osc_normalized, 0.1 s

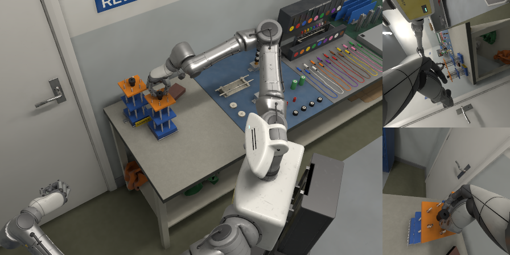R 593 -326 250, -1 0 -100, 93 38 -1, 23, tips 15 31 134, 25 71 135, 7 69 135, -11 45 62. L 733 238 260, 62 -71 -34, 75 66 -1, 8, tips 17 -33 122, 18 -69 124, 7 -46 80, -11 -43 71. Base. Camera 58 633 1362, 23 -58 -78, -92 -38 1

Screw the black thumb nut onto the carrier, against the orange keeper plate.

[-0.002, 0.000, 0.000, -0.012, 0.004, -0.306, 0.84, 0.000, 0.007, -0.001, 0.000, 0.000, 0.000, 0.000, 0.000, 0.000, 0.000, 0.000, 0.000, 0.000, 0.000, 0.000, 0.000, 0.000, 0.000, 0.84, 0.000, 0.000, 0.000, 0.000, 0.000, 0.000, 0.000, 0.000, 0.000, 0.000, 0.000, 0.000, 0.000, 0.000, 0.000]
